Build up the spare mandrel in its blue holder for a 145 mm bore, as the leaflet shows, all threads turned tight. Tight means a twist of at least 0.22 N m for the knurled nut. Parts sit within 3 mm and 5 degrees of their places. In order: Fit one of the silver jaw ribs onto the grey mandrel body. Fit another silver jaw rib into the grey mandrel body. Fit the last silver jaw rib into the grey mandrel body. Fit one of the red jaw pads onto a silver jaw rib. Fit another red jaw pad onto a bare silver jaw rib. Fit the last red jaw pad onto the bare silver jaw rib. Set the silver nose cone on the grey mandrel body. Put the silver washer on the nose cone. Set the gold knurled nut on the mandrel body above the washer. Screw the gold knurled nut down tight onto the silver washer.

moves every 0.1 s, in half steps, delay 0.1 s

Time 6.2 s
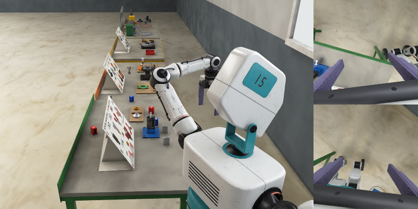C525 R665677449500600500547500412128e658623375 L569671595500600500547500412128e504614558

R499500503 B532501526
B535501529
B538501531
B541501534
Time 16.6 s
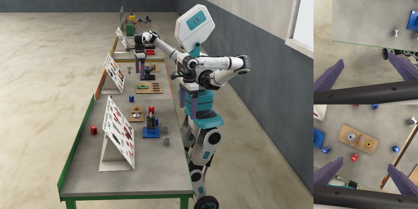C525 R469677744500600500468500595128e488623815 L541671584500600500468500595128e610614611

B501501512
B501500511
B501499510
B501500508
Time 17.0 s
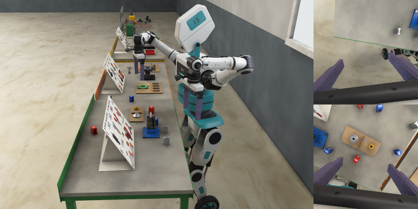C525 R468677739500600500464500593128e484623811 L546671583500600500464500593128e614614612

B501500507
B501500505
B501500504
hold
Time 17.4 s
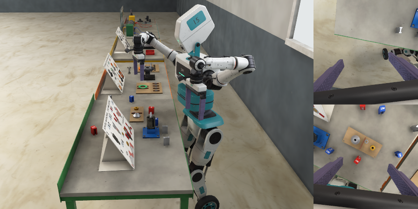C525 R467677737500600500462500593128e482623809 L548671582500600500462500593128e616614613

B500500501
hold
hold
hold
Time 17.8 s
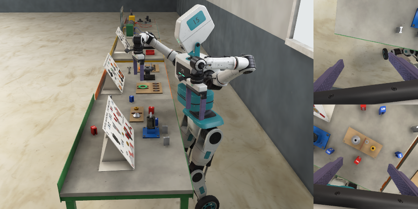C525 R467677736500600500462500592128e481623809 L549671582500600500462500592128e617614613

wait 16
L502502499
L505508497501498502500
L512516496504494503500
L515524494505490502500
